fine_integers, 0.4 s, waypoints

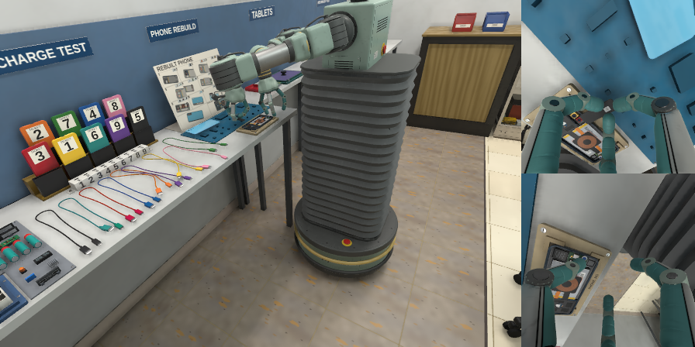R 321 147 852, -25 1 -97, -97 4 25, 73, tips 0 -45 147, 39 22 147, -38 23 147. L 457 260 837, 10 -2 -100, 99 -8 10, 16, tips 0 16 132, 14 -7 132, -14 -7 132. Base. Camera -328 1200 1310, 49 -68 -54, -84 -54 -8
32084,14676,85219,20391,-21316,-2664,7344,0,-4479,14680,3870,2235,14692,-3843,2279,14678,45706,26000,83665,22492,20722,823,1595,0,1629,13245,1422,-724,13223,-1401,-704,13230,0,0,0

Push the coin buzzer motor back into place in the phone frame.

31988,14688,84470,20472,-21166,-2758,7373,0,-4517,14725,3906,2247,14695,-3901,2256,14672,45719,25968,83676,22496,20714,827,111,0,1412,13100,956,-592,12984,-901,-499,12968,-8,0,1
